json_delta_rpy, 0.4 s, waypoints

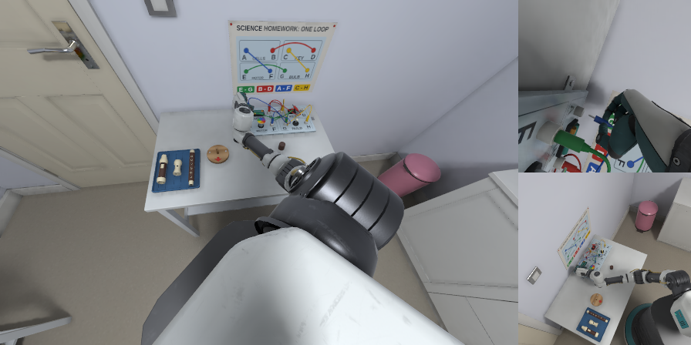R 524 -610 73, 4 -92 -39, 100 4 0, 0, tips 18 34 106, 19 54 109, 7 45 63, -10 43 56, -22 42 51. Base. Head -52 57. Camera 77 -60 639, 26 -43 -87, -78 -62 7

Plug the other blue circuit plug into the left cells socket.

{"arm": {"rotation": {"roll": 0.5, "pitch": 0.5, "yaw": 0.5}, "thumb": {"thumb_x": 0.0, "thumb_y": 13.0, "thumb_z": -7.0}, "index": {"index_x": 3.0, "index_y": -13.1, "index_z": -8.8}, "middle": {"middle_x": 0.0, "middle_y": -0.5, "middle_z": 0.3}, "ring": {"ring_x": -0.9, "ring_y": -0.3, "ring_z": 0.1}, "little": {"little_x": 0.5, "little_y": -0.4, "little_z": 0.2}}, "base": {"forward": 0.1, "left": 0.0, "turn_left": 0.0}, "head": {"pan": 0.2, "tilt": 0.0}}
